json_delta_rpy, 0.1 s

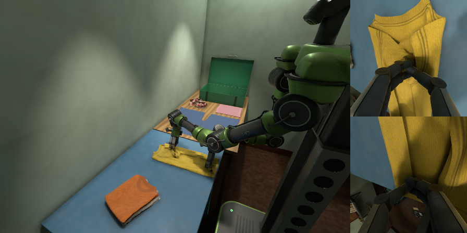R 364 49 29, 0 56 -83, -1 -83 -56, 0, tips 0 0 144, 12 1 145, -12 5 146. L 626 -2 35, 0 44 -90, -9 -90 -44, 0, tips 0 3 143, 12 -2 146, -12 1 144. Base. Camera 246 808 742, 37 -81 -46, -90 -43 2

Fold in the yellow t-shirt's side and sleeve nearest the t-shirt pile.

{"right": {"position": {"x": -0.8, "y": -1.2, "z": 1.0}, "thumb": {"thumb_x": 0.0, "thumb_y": -10.0, "thumb_z": 5.0}, "index": {"index_x": 0.0, "index_y": 7.0, "index_z": 3.0}, "middle": {"middle_x": 0.0, "middle_y": 8.5, "middle_z": 4.4}}, "left": {"position": {"x": 0.0, "y": -0.1, "z": 1.0}, "thumb": {"thumb_x": 0.0, "thumb_y": 8.0, "thumb_z": 5.0}, "index": {"index_x": 0.0, "index_y": -9.2, "index_z": 4.2}, "middle": {"middle_x": 0.0, "middle_y": -8.0, "middle_z": 4.0}}}
